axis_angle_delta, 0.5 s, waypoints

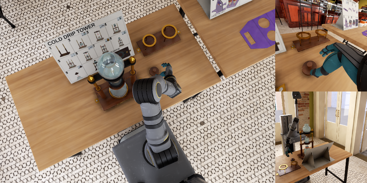R 427 -235 81, 50 28 -82, 48 -87 0, 58, tips 13 4 104, 17 75 106, 3 75 106. Base. Camera 136 74 1210, 21 -12 -97, -48 -88 0

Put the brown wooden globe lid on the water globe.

position: 2.6 1.4 -4.2; gripper: 3.8; thumb: 0.0 1.0 0.0; index: 0.0 -1.1 0.0; middle: 0.0 -1.0 0.0
